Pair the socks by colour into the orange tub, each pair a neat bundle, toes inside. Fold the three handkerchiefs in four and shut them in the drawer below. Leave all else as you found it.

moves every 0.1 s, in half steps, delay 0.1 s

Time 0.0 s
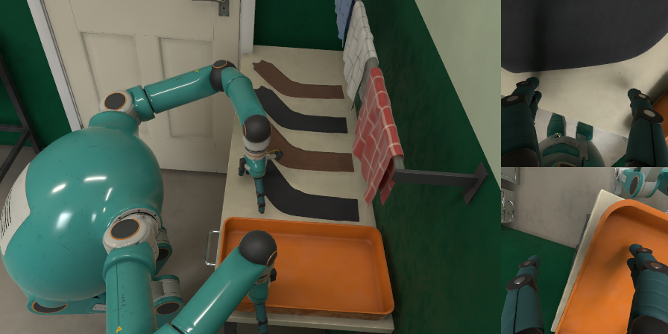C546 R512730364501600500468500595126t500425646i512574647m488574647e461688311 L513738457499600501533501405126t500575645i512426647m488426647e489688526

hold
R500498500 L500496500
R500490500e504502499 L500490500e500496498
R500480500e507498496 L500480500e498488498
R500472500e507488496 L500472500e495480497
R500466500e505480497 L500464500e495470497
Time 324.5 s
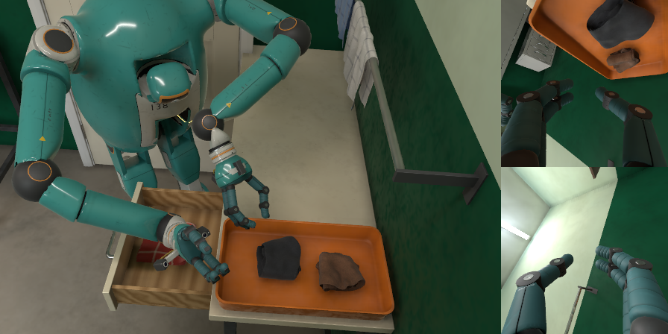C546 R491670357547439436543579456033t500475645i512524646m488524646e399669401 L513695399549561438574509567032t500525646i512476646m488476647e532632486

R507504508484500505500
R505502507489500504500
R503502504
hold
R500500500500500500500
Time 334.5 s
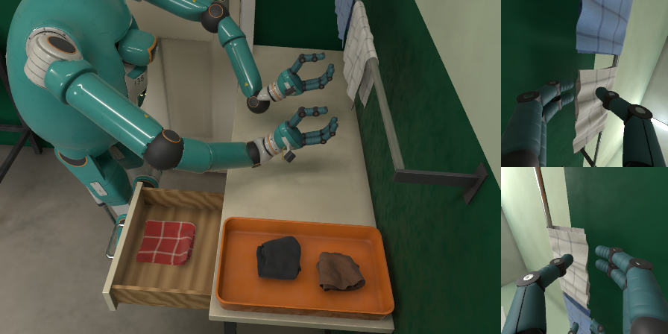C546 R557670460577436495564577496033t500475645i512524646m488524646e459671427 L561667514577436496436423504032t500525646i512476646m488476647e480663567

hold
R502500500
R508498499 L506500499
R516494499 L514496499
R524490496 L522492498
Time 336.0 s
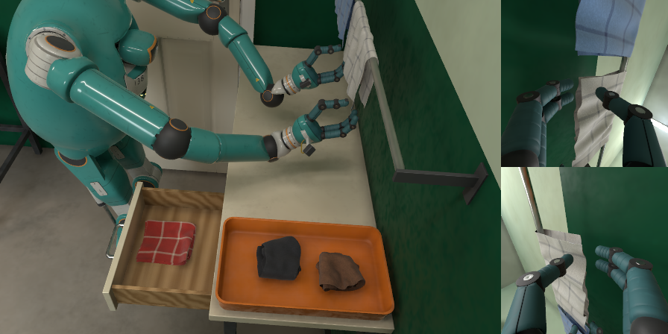C546 R569662459577436495564577496033t500475645i512524646m488524646e463668433 L571660514577436496436423504032t500525646i512476646m488476647e479662562

R500500500
R500500500
R500496500 L498496500
R502490500 L496490500
R502484500 L496484500
R500480500 L498484500
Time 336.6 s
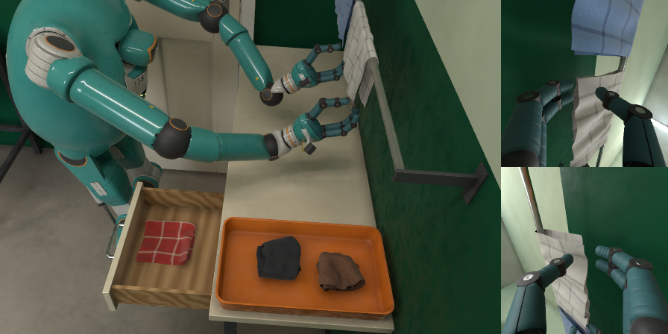C546 R569660459577436495564577496033t500475645i512524646m488524646e463667432 L570658514577436496436423504032t500525646i512476646m488476647e480660564

R500480500 L500484500
R500484498 L500484500
R500488500 L500488500
R500492500 L500494500
R500496500 L500498500
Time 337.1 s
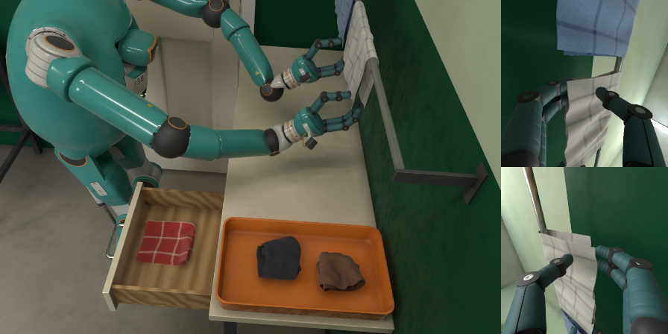C546 R569656459577436495564577496033t500475645i512524646m488524646e463664430 L570655514577436496436423504032t500525646i512476646m488476647e481657566

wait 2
Rt500505500i500496500m500495500 Lt500495500i500504500m500505500
hold
Rt500505500i500496500m500495500 L500502500t500495500i500504500m500505500
Rt500505500i500496500m500495500 Lt500495500i500504500m500505500
Rt500505500i500496500m500495500 Lt500495500i500504500m500505500
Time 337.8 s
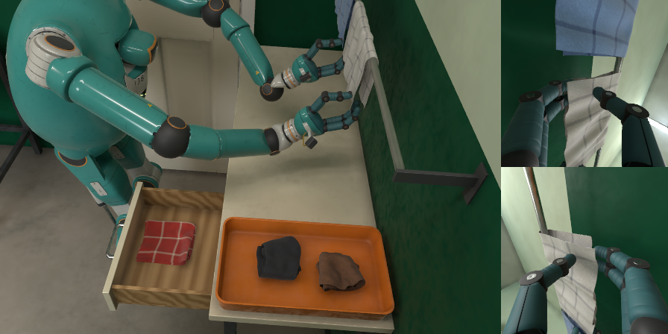C546 R569656459577436495564577496023t500480645i512520646m488519646e463664430 L570655514577436496436423504022t500520646i512480646m488481647e481657566

Rt500505500i500496500m500495500 Lt500495500i500504500m500505500
Rt500505500i500496500m500495500 Lt500495500i500504500m500505500
Rt500505500i500496500m500495500 Lt500495500i500504500m500505500
Rt500505500i500496500m500495500 Lt500495500i500504500m500505500
Rt500505500i500496500m500495500 Lt500495500i500504500m500505500
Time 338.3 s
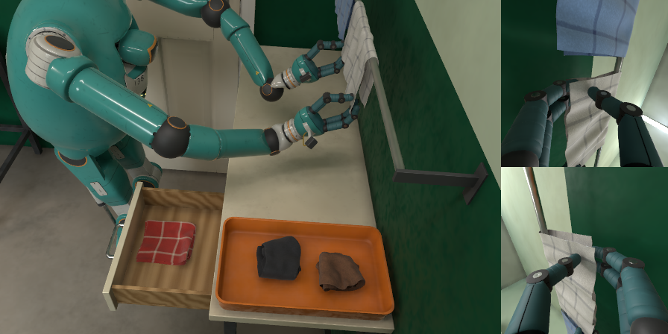C546 R569656459577436495564577496007t500489645i512514646m488511647e463664430 L570655514577436496436423504006t500511646i512486646m488489647e481657566

Rt500505500i500496500m500495500 Lt500495500i500504500m500505500
Rt500505500i500496500m500495500 Lt500495500i500504500m500505500
Rt500505500i500496500m500495500 Lt500495500i500505500m500505500
Rt500505500i500495500m500495500 Lt500495500i500505500m500506500
Ri500495500m500494499 Lt500495499i500505500m500506499
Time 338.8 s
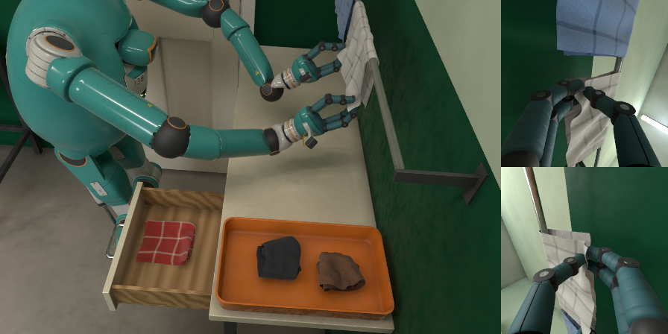C546 R569656459577436495564577496000t500495646i512508647m488506648e463664430 L570655514577436496436423504000t500506647i512492647m488494648e481657566

Rt500504499i500495500m500494499 Li500505500
Rt500502499i500494500 Lt500497499i500506500m500504499
Ri500493499 Li500504499m500504498
Rt500511495i500492496m500491496 Lt500488494i500507496m500511495
Rt500520490i500487493m500485492 Lt500480489i500513493m500517492
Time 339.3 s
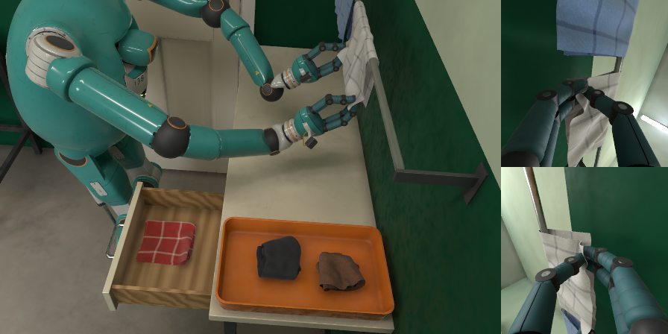C546 R569656459577436495564577496000t500494647i512505648m488504648e463664430 L570655514577436496436423504000t500506647i512495647m488495648e481657566

Rt500526485i500482490m500480489 Lt500474484i500518490m500522488
Lt500475485
Li500515492m500521489
Lt500477486
R498500500
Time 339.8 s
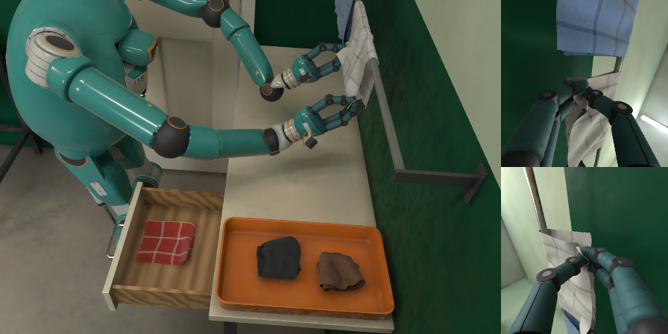C546 R569656459577436495564577496000t500496646i512504647m488503647e463664430 L570655514577436496436423504000t500503646i512497646m488496648e481657566

hold
hold
hold
R498500500
hold
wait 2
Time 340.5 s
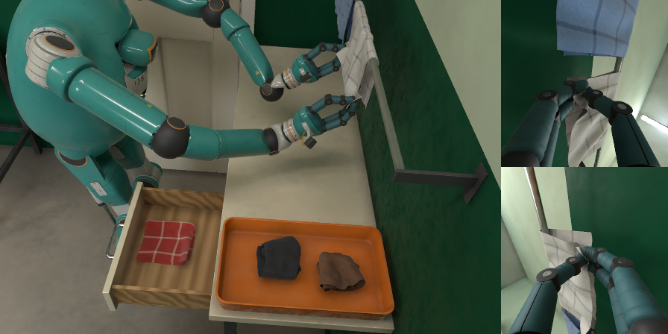C546 R568656459577436495564577496000t500496646i512504647m488503647e463664430 L570655514577436496436423504000t500503646i512497646m488496648e481657566

hold
R498500500
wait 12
R494502501500500504500 L494502501500500504500
R488504501499500510500e492484475 L488504499501500510500e510476519
R480506502500500518500e485478463 L482506500501500516500
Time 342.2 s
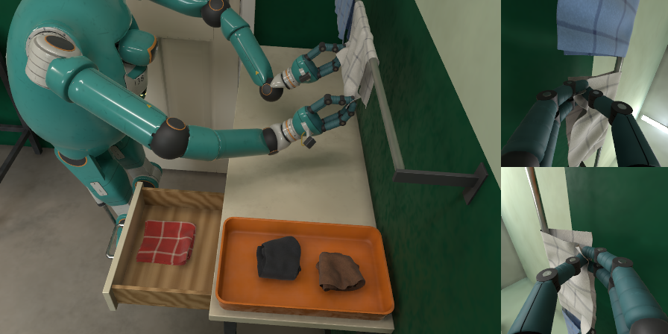C546 R567657459579439495561579496000t500496646i512504647m488503647e462663427 L569656514579439495439421504000t500503646i512497646m488496648e482655568

R474508502502500522500e478478456 L476508500502500522500
R470508503502500522500 L472506502502500524500
R470506503502500524500 L472504500502500524500
R472500502500498524500 L474498500502500522500
R472498502500498522500 L474498500502500522500
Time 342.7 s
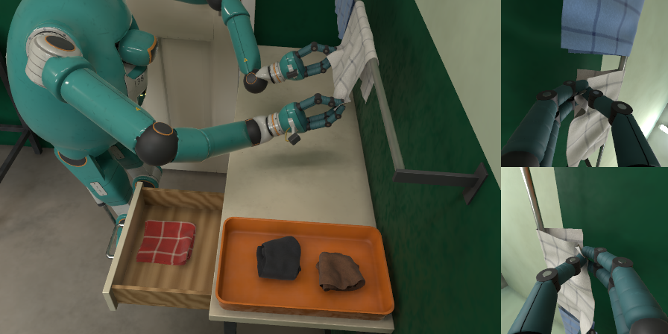C546 R560659460589456494544590497000t500496646i512504647m488503647e456657416 L563658514589456495456410503000t500503646i512498646m488496648e485646578

R472498500502500522500 L474498500502500522500
R472496502502500524500 L474496500500500522500
R470496503500500524500i500483491 L472496502502500524500
R470496503500500522500 L472496500502500524500
R474496500502500520500 L476498502502500520500
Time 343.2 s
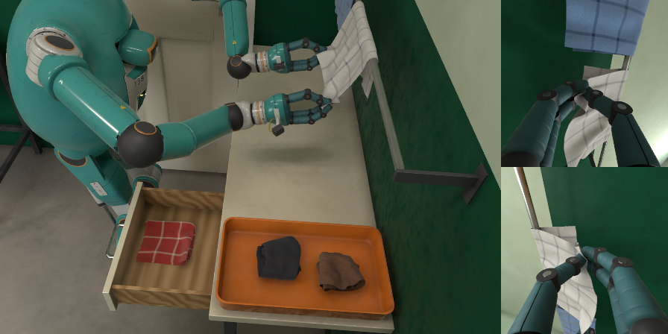C546 R552659460597476494524597498000t500496646i512504647m488503647e450649408 L555657514597476494476403501000t500503646i512498646m488496648e485639585

R478496500502500518500 L480500502502500518500
R484496501501500514500 L484498501499500514500
R488498501501500510500 L488498501501500508500
L494500501500500504500
hold
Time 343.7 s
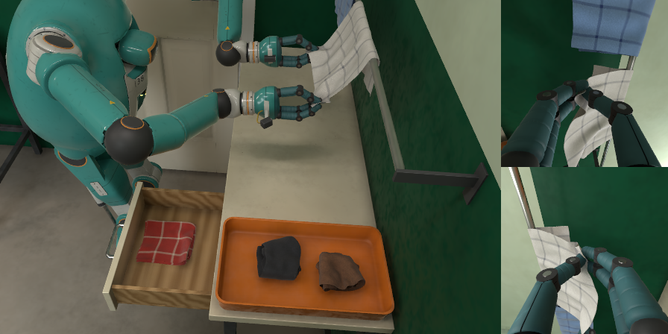C546 R547658460599490494510599500000t500496646i512504647m488503647e448644405 L550658514599489494489401500000t500503646i512498646m488496648e485636587

hold
hold
hold
hold
hold
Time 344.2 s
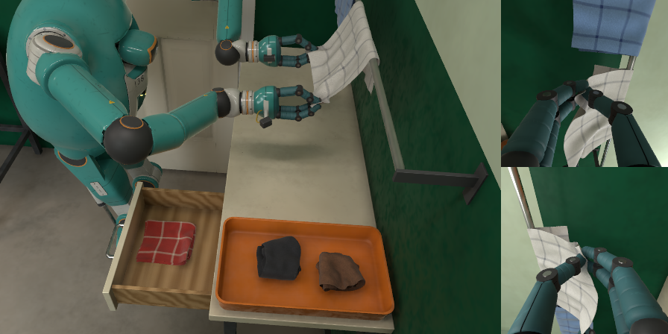C546 R547658460599489494511599500000t500496646i512504647m488503647e448644405 L550657514599489494489401501000t500503646i512498646m488496648e485636587

hold
hold
hold
hold
hold
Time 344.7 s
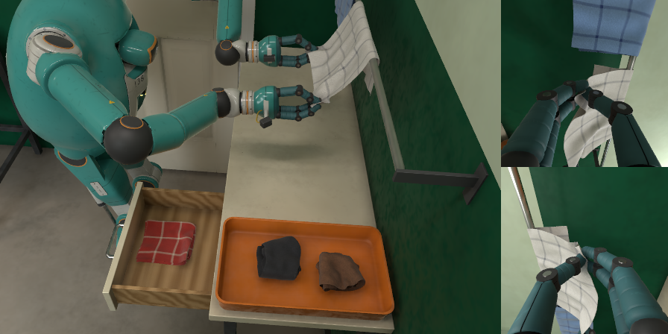C546 R547658460599489494511599500000t500496646i512504647m488503647e448644405 L550657514599489494489401501000t500503646i512498646m488496648e485636587

hold
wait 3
R494496503500500504500 L494498503500500504500e498486502
R486494503499500510500 L484496505501500510500
R476490504499500516500 L477492508501500516500
R470494507502500520500 L473494508502500520500
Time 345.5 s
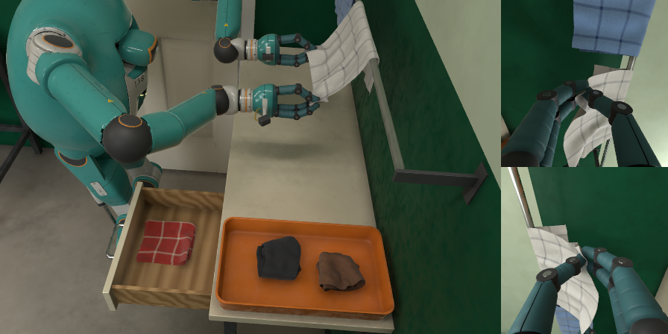C546 R544657461600496494504600499000t500496646i512504647m488503647e446641404 L547657516600497494497400500000t500503646i512498646m488496648e485633589

R468490507502500522500e489460491 L468490507502500520500
R468492505500500522500e487458491 L468492507502500522500
R468494503500500522500 L470494507502500522500
R470492501502500522500 L470492505502500520500
R470496499502500522500 L468498501502500522500
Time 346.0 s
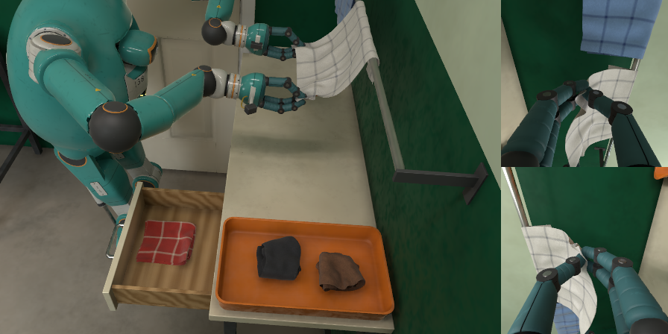C546 R535656462598517494483599501000t500496646i512504646m488503647e442631402 L539655517598516494516401499000t500503646i512498646m488496648e484627593

R470496499502500520500 L470496499502500522500
R470496497500500522500 L472496498502500520500
R472496496500500522500 L472496498502498520500
R472496496502500520500 L470496497502498522500
R471498492502500522500 L469498493500500522500
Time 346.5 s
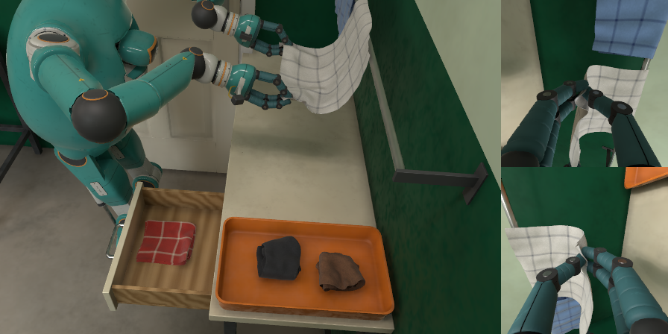C546 R527655462593536495464593502000t500496646i512503646m488503647e437623400 L530655517593536495536407498000t500503646i512498646m488496648e483623593

R471498490500500522500 L471498492502500520500
R471498490500500520500 L473500490502500520500
R471502489502500520500 L473502488502500520500
R473506488502500518500 L471506489502500518500
R473510484502502518500 L473512486501500516500
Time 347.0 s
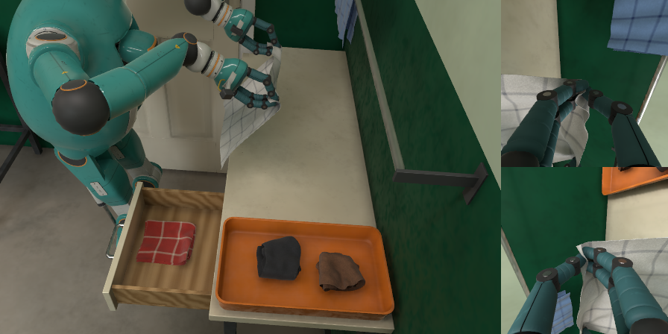C546 R519656459585553495447585503000t500496646i512503646m488502647e431618398 L522656514585553495553415497000t500503646i512498646m488496648e483621591

R473514484502500518500 L473518484502500518500
R470518483499500516500 L473520484502500518500
R470522483499500516500 L472522482501500516500
R474522482501502516500 L475522484499500514500
R478518484501500514500 L479522486499500514500
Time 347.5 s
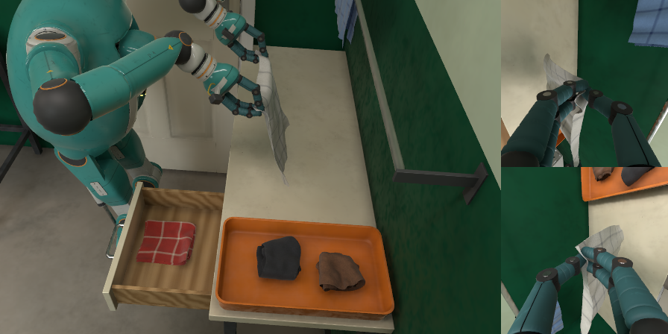C546 R511661454576565496435576504000t500496646i512503646m488502646e425617395 L514661509576565496565424496000t500503646i512498646m488496648e484622586

R485514489501500510500 L485516487501500510500
R489510491501500506500 L489510491501500506500
L493504495500500504500
L498502498
hold
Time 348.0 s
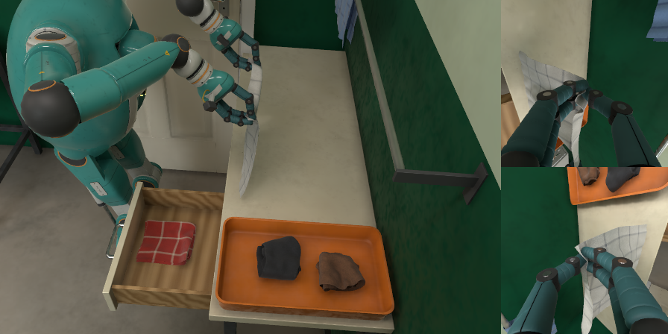C546 R508664452572569496431572504000t500496646i512503646m488502647e422617394 L511664507572570496569428496000t500503646i512498646m488496648e484624583

R500500500
hold
hold
hold
hold
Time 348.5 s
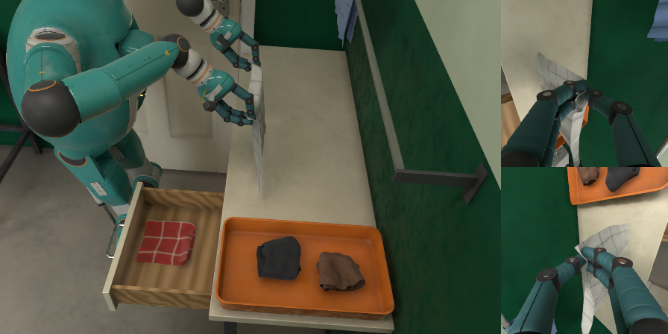C546 R508664452572569496431572504000t500496646i512503646m488502647e422617394 L511664507572570496569428496000t500503646i512498646m488496648e484624583

hold
hold
hold
hold
hold
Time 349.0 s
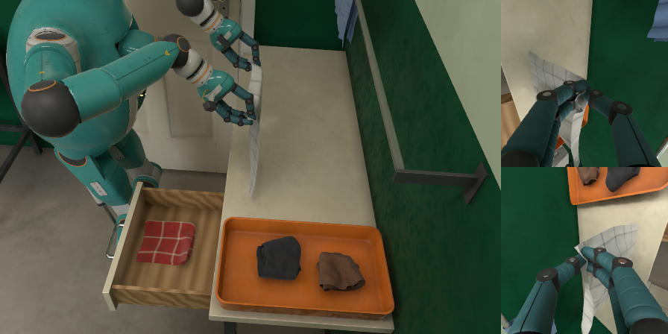C546 R508664452572569496431572504000t500496646i512503646m488502647e422617394 L511664507572570496569428496000t500503646i512498646m488496648e484624583

hold
hold
hold
hold
hold
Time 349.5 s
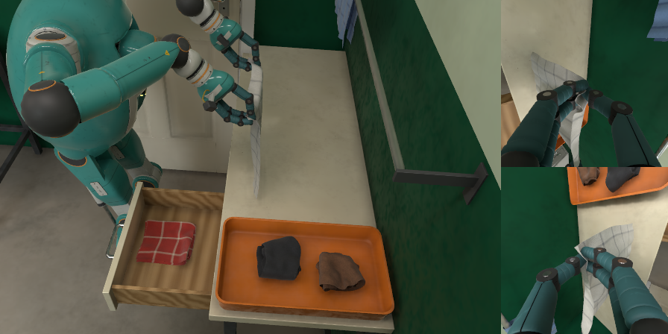C546 R508664452572569496431572504000t500496646i512503646m488502647e422617394 L511664507572570496569428496000t500503646i512498646m488496648e484624583

hold
hold
hold
hold
hold
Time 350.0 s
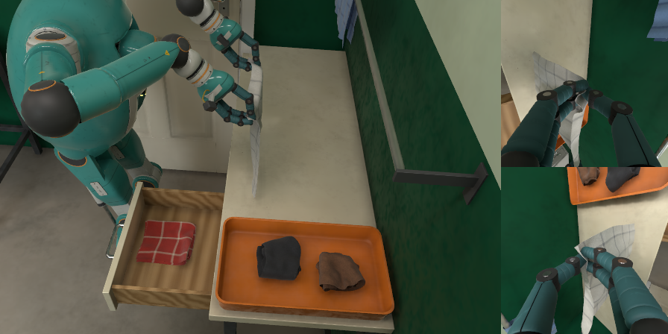C546 R508664452572569496431572504000t500496646i512503646m488502647e422617394 L511664507572570496569428496000t500503646i512498646m488496648e484624583

hold
hold
hold
hold
hold
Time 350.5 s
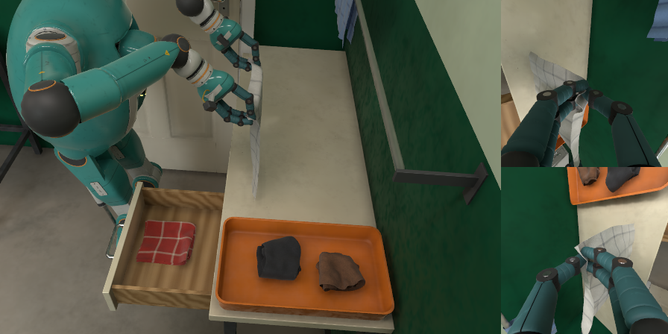C546 R508664452572569496431572504000t500496646i512503646m488502647e422617394 L511664507572570496569428496000t500503646i512498646m488496648e484624583

hold
hold
hold
hold
hold
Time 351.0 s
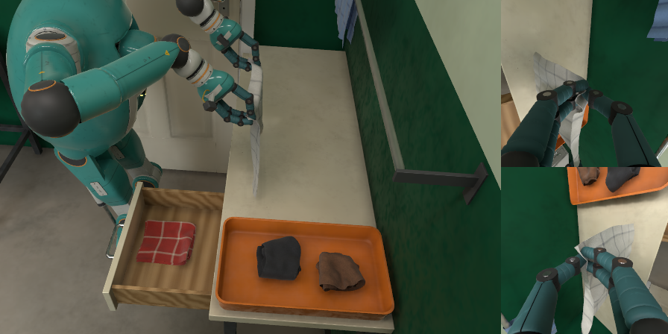C546 R508664452572569496431572504000t500496646i512503646m488502647e422617394 L511664507572570496569428496000t500503646i512498646m488496648e484624583

hold
hold
hold
hold
hold
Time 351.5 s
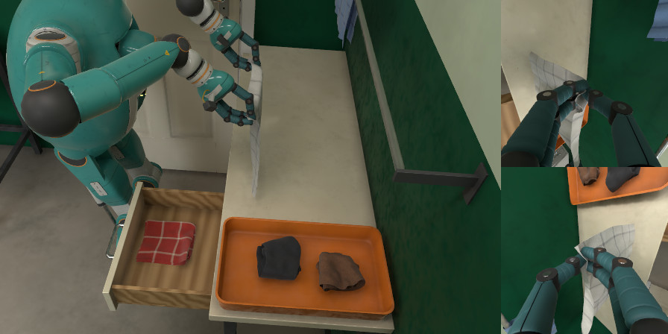C546 R508664452572569496431572504000t500496646i512503646m488502647e422617394 L511664507572570496569428496000t500503646i512498646m488496648e484624583

hold
hold
hold
hold
hold
hold
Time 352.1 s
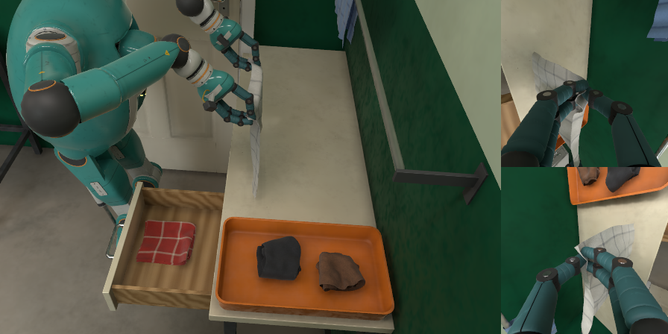C546 R508664452572569496431572504000t500496646i512503646m488502647e422617394 L511664507572570496569428496000t500503646i512498646m488496648e484624583

hold
hold
hold
R508510499 L508510501
R518520498 L518520500
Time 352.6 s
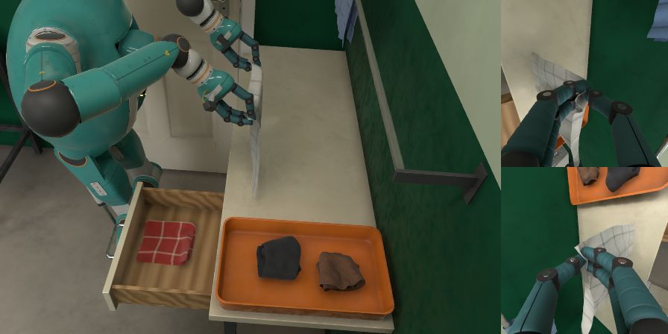C546 R509665452572569496431572504000t500496646i512503646m488502647e423617394 L512666507572570496569428496000t500503646i512498646m488496648e484624583

R530528497 L530532499
R538530497 L540536498
R544530498e533510513 L546536498
R548526498 L548530498
R552524497 L550528498
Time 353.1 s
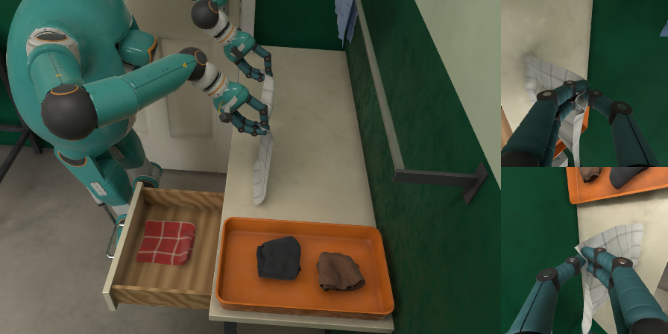C546 R521673451572569496431572504000t500496646i512503646m488502647e431620397 L524675507572570496569428496000t500503646i512498646m488496648e485630584

R552524497 L552524495
R552526495 L552526495
R552526495500500500500 L552526495
R548530498 L550528498
R544534498 L546532498
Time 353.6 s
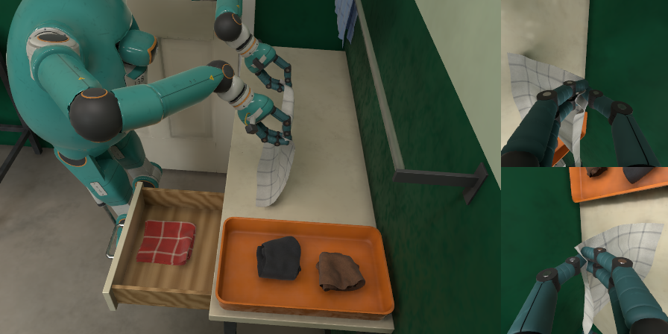C546 R534679450572570496431572504000t500496646i512503646m488502647e440625401 L537681506572570496569428496000t500503646i512498646m488496648e485635582

R542538498 L542538498
R540542498 L540540496
R540544496 L540542496
R540542496 L540542496
R540542498 L540540498
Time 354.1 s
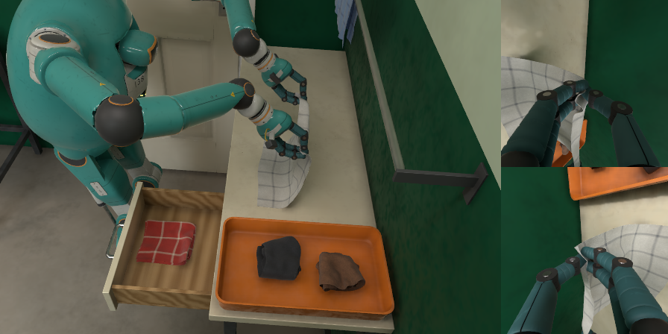C546 R546691450572570496430572504000t500496646i512503646m488502647e448633406 L549693505572570496569428496000t500503646i512498646m488496648e485642579

R538540499 L538540499
R532538499 L534538497
R528532500 L530532497
R522526498 L522524500
R514518499 L514516499
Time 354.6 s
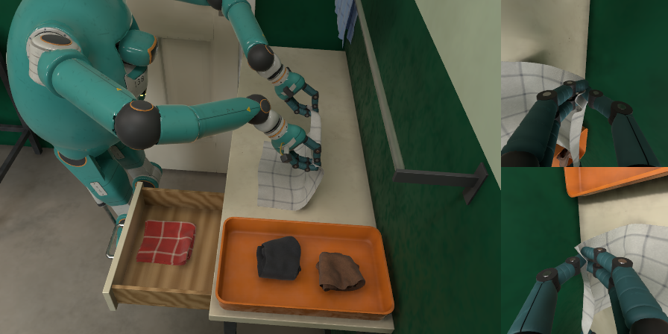C546 R555701449572570496431572504000t500496646i512503646m488502647e454639411 L558702505572570496569428496000t500503646i512498646m488496648e485648574

R508508499 L508508499
R502502500
hold
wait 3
R498510500 L498510500
R496522500 L496522500
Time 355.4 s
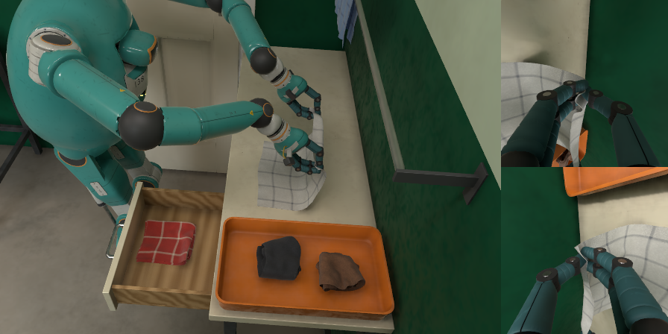C546 R555702449572569496431572504000t500496646i512503646m488502647e454640411 L559704505572569496569428496000t500503646i512498646m488496648e484649573

R490532501 L492532503
R484536501 L486536503
R476536502 L480534504
R472532502 L474532504e499510508
R466526503 L468528505
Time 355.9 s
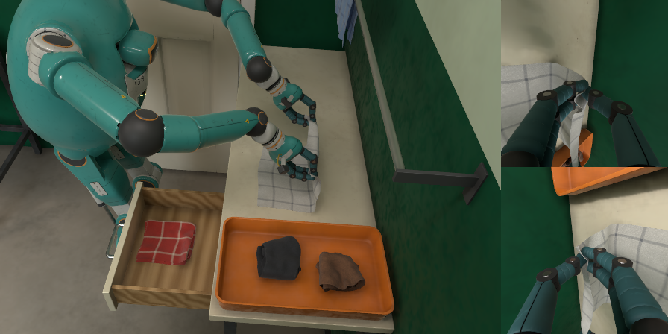C546 R550712449572569496431572504000t500496646i512503646m488502647e452645410 L554713506572569496569428496000t500503646i512498646m488496648e484654575

R460526504 L464524503
R460526504 L462528505
R462526503 L464526505
R464526505 L466526503500500502500
R464526505500500502500 L466528503
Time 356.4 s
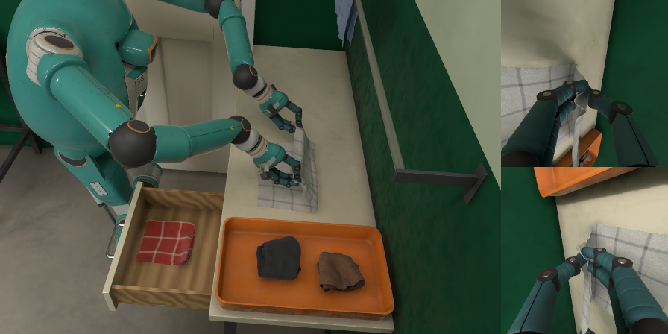C546 R541718450572569496431572504000t500496646i512503646m488502647e448649406 L545719507572569496569428496000t500503646i512498646m488496648e484657578

R464528505 L468530505500500502500
R466528505500500502500 L468530505
R466530505e492510495 L468530505500500502500
R466530503 L470530505
R466532503 L470532503
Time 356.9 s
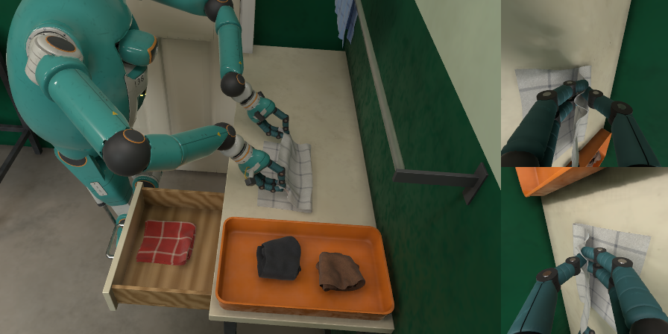C546 R530727452571570496430571504000t500496646i512503646m488502647e445653404 L535728508571570496570429496000t500503646i512498646m488496648e482662580

R468532505 L470534503
R472528504 L472528502
R476524504 L478524504
R482518502 L484520501
R488514501 L488514501
